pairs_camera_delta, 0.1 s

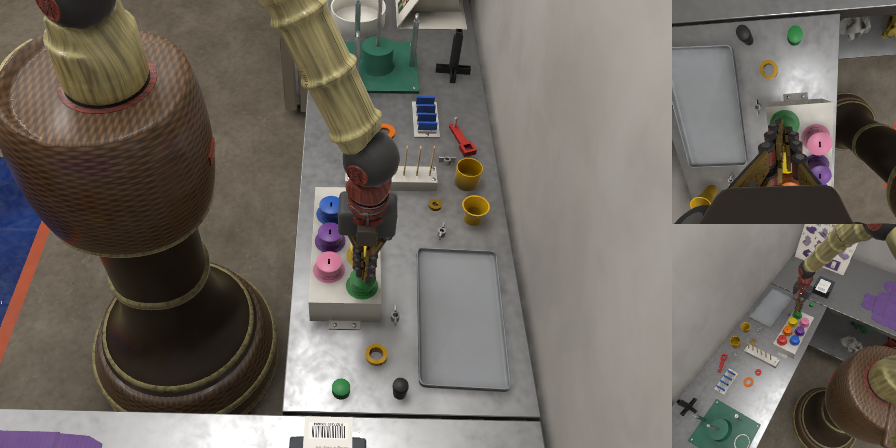R 50 78 1174, 0 62 78, -100 -5 3, 1. Camera 1093, 0 -62 -78

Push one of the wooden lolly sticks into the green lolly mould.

position x=-1 y=+8 z=+11 rotation rx=-0.4 ry=+0.4 rz=-0.3 grip=-1
